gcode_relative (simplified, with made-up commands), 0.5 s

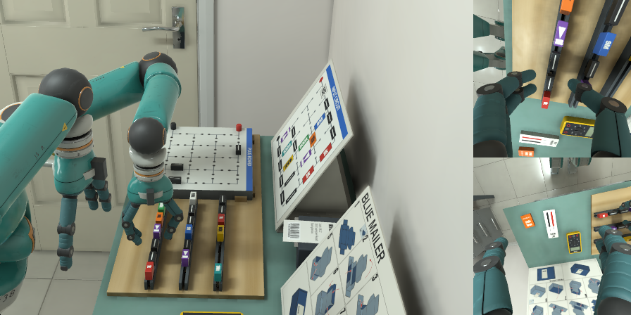R 372 -146 305, 0 0 -100, 0 100 0, 126, tips 0 -75 146, 12 74 147, -12 74 147. L 395 128 88, 0 -1 -100, 96 29 -1, 45, tips 0 32 145, 12 -31 146, -12 -31 146. Base. Camera 730 -906 931, -13 84 -52, 99 16 2

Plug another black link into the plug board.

T2 G91 G1 X1.5 Y-19.9 Z-12.8 A0.5 B-0.5 C-7.6 S45.6
